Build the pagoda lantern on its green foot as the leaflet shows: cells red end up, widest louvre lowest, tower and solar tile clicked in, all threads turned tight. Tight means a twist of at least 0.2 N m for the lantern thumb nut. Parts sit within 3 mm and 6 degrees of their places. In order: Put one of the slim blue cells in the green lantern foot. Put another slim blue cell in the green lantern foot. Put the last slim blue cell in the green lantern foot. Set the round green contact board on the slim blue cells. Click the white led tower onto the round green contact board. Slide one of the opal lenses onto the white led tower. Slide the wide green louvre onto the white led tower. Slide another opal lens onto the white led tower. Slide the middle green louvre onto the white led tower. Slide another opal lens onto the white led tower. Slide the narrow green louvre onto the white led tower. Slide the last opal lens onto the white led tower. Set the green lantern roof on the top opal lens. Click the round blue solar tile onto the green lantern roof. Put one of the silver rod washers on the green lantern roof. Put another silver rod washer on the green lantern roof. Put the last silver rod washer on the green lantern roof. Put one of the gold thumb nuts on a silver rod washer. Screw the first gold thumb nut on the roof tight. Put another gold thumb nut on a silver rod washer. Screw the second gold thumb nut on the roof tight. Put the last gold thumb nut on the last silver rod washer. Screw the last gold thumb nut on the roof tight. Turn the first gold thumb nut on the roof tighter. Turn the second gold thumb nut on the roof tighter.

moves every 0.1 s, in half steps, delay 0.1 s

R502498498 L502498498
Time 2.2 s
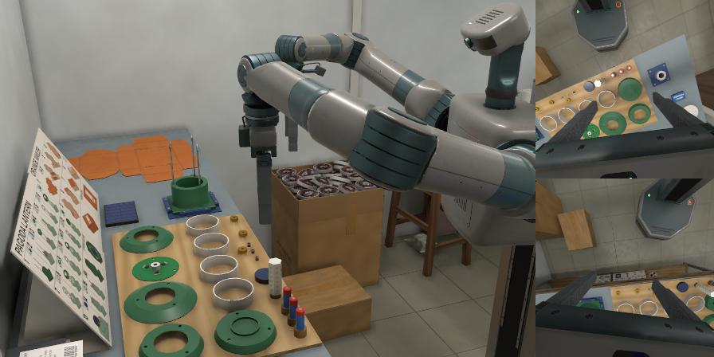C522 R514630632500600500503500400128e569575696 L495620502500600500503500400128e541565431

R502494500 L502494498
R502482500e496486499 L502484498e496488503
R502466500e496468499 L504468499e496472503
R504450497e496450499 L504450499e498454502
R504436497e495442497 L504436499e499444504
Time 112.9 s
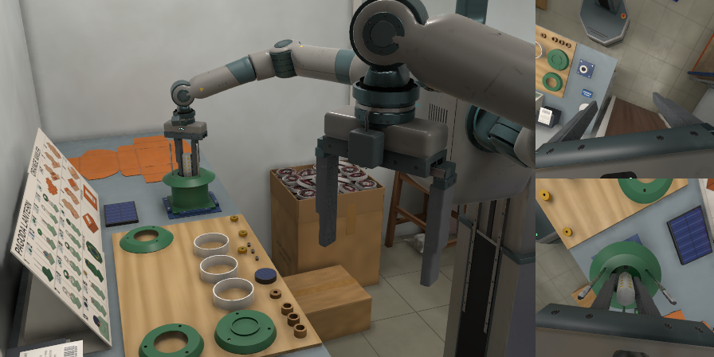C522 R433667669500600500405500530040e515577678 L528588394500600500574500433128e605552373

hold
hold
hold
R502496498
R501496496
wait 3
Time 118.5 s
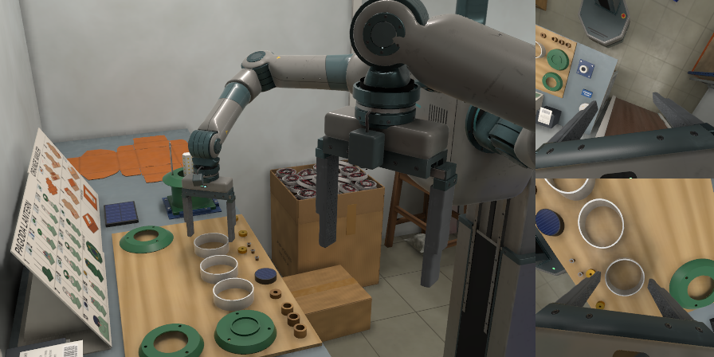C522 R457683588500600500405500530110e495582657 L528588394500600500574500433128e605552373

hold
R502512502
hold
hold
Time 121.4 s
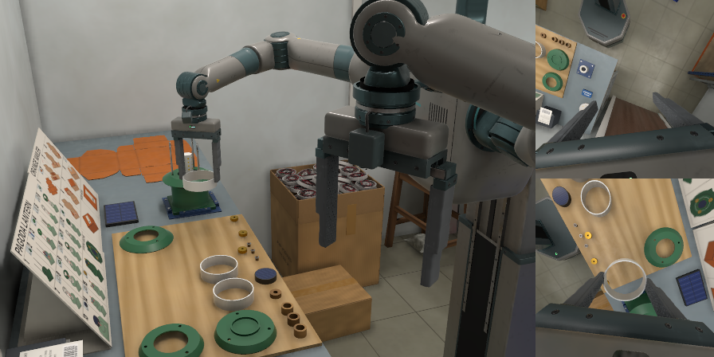C522 R447646620500600499404500527094e512569676 L528588394500600500574500433128e605551373

R470402604502496500500e528474520
R469408608e523474515
R466426617500496500500
R464444626
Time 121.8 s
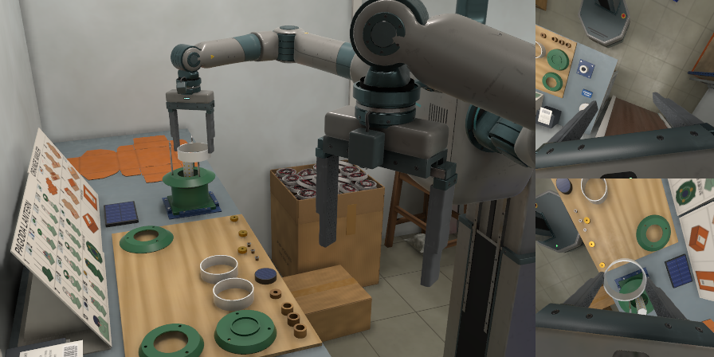C522 R442632638500600499403500525094e517565679 L528588394500600500574500433128e605552373

R461466632502496500500
R461482634502496500500
R464494624
R471502606502498502500
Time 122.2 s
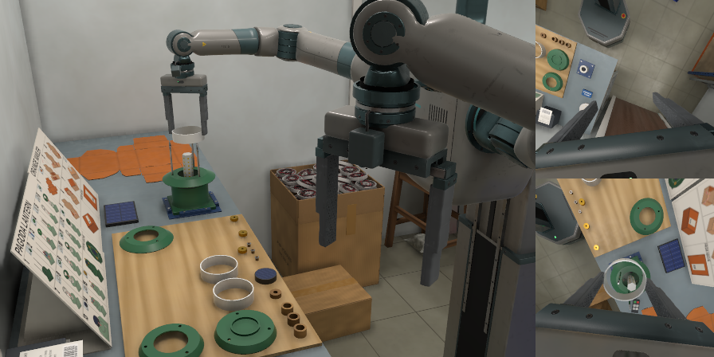C522 R436627658501600499403501522094e518565680 L528588394499600500574500433128e605552373

R480512574502498502500
R489520544
R495518521
hold
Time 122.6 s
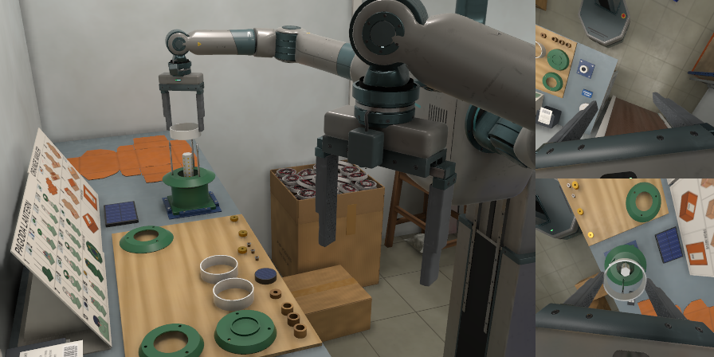C522 R433630668500600499402501522094e517566679 L528588394500600500574500433128e605552373

hold
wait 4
R504498497
hold
R504496497
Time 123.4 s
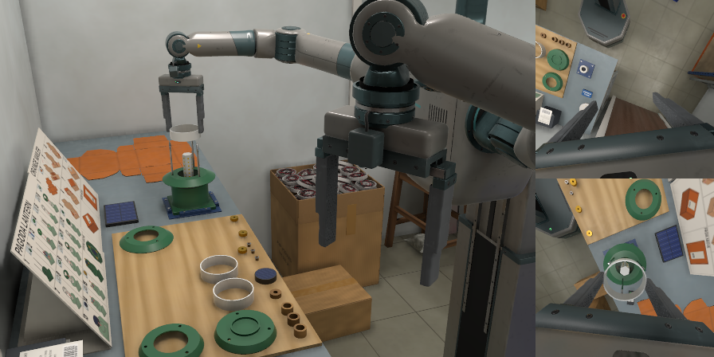C522 R433631668500600500402500522094e517566679 L528588394500600500574500433128e605552373

hold
hold
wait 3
R502506500
R502516502
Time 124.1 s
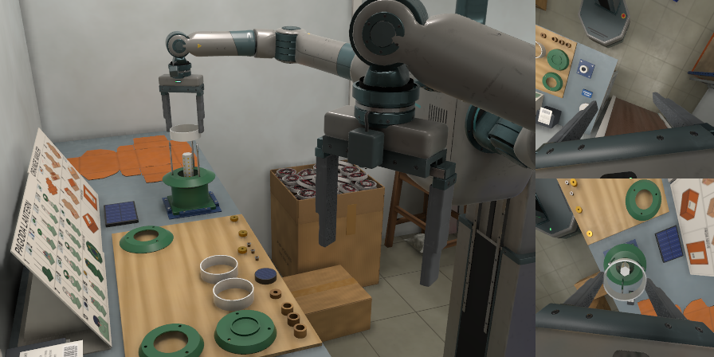C522 R433631668500600500402500522094e517566679 L528588394500600500574500433128e605552373

R502520502
R502522502
R502524500
R502534500e495504497
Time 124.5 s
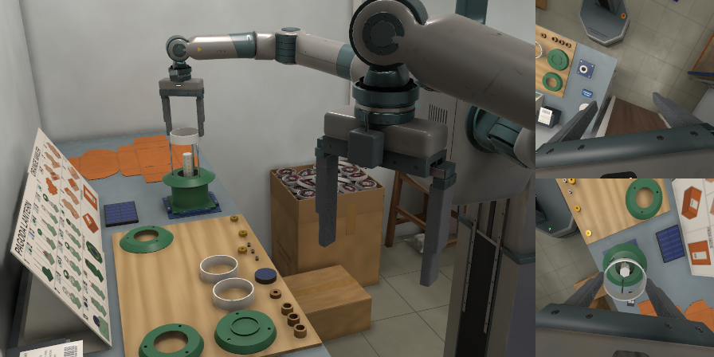C522 R433634668500600500402500522094e517568680 L528588394500600500574500433128e605552373

R502552500e495508497
R504572499
R504586499
R502592500
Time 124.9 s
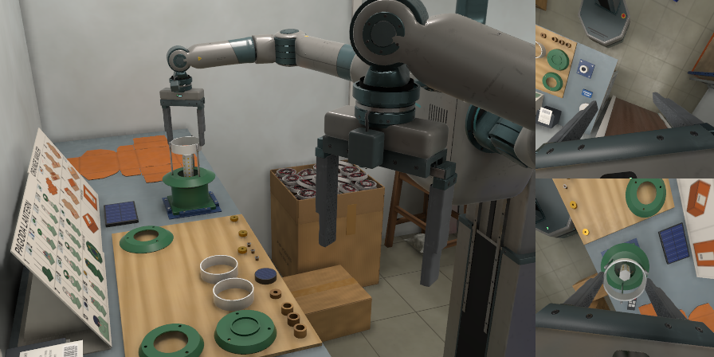C522 R433643668500600500402500522094e517569679 L528588394500600500574500433128e605552373

R502590500
R502582500
R502562500
R502542500
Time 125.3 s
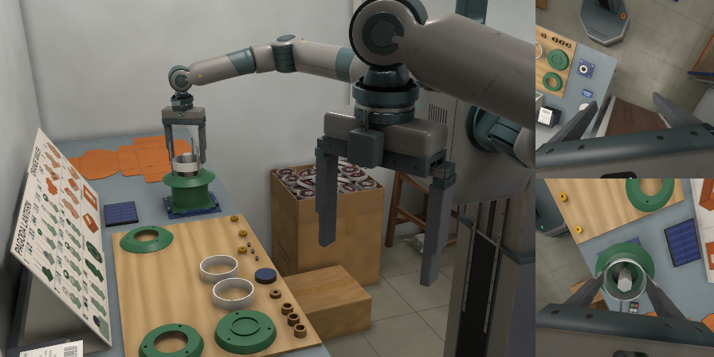C522 R433659668501600500402501522094e516574679 L528588394500600500574500433128e605552373

R502522500500500502500
hold
hold
hold
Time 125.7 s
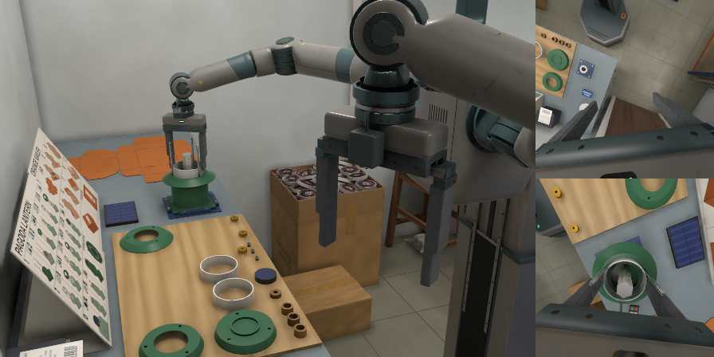C522 R433661668500600500402500522094e515575678 L528588394499600500574500433128e605552373

hold
R502502500500500500510
hold
hold
hold
